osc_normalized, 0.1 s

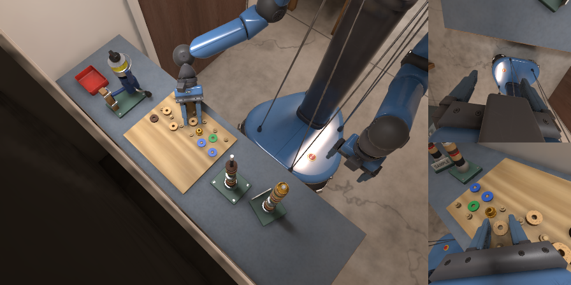R 513 -238 31, 48 57 -67, 76 -65 0, 40. L 338 240 125, 0 0 -100, 0 -100 0, 94. Base. Camera 759 162 892, -25 -30 -92, -70 72 -5

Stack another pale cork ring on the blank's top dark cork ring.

[0.000, 0.000, 0.000, 0.000, 0.000, 0.000, 0.44, 0.000, 0.000, 0.000, 0.000, 0.000, 0.000, -1.00, 0.000, 0.000, 0.000]
